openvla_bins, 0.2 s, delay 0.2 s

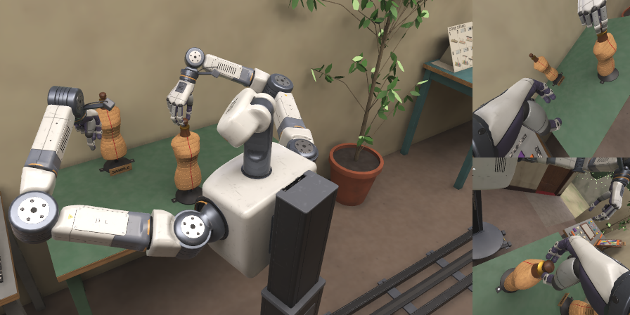R -190 -137 1446, -2 81 59, -49 51 -71, 29, tips 15 25 124, 24 69 125, 6 69 125, -10 40 66, -21 39 59. L -437 -52 1225, -1 81 59, 10 59 -80, 41, tips 15 -19 124, 24 -75 126, 7 -75 125, -10 -41 66, -21 -39 60. Base. Camera 1889, 1 -81 -59

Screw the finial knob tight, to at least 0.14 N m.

128 127 128 128 162 150 57 127 125 128 128 127 128 128 128 128 128 128 128 128 128 128 128 128 128 128 128 128 110 128 128 128 128 128 128 128 128 128 128 128 128 128 128 128 128 128 128
